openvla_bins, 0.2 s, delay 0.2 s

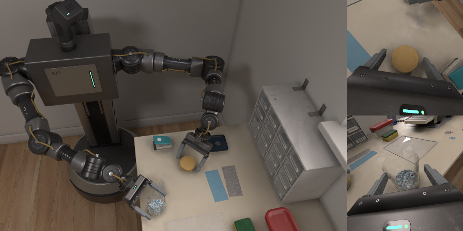R -67 344 1090, 81 59 0, -48 66 -57, 97. L 63 202 1218, -41 88 25, -78 -48 40, 96. Camera 1084, 1 -65 -76

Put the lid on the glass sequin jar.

128 128 128 128 128 128 132 128 128 128 128 128 128 130
